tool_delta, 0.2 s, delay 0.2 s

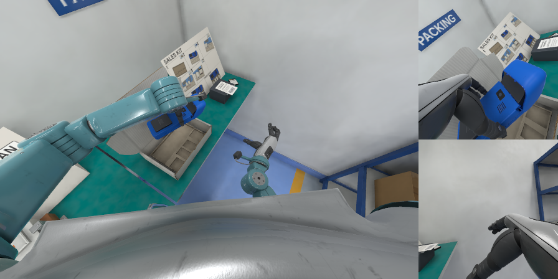R 204 490 317, -8 50 86, 84 -43 34, 96, tips 15 -12 123, 21 106 124, 4 106 125. L -129 421 359, 4 100 5, 54 2 -84, 51, tips 15 -1 125, 14 -92 125, 6 -44 63. Base. Head -6 59. Camera 642, 0 86 51, 100 0 0

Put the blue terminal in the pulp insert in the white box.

R500500500 L469484596502488470484t502462496i503539495m500500500
